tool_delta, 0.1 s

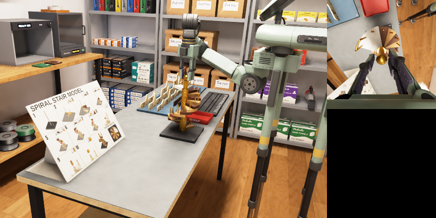R 121 306 1325, 0 100 0, 79 0 -61, 36. Base. Camera 604, 1 34 94, 100 -4 0

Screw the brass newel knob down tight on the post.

R500500500500500500464 B500500500
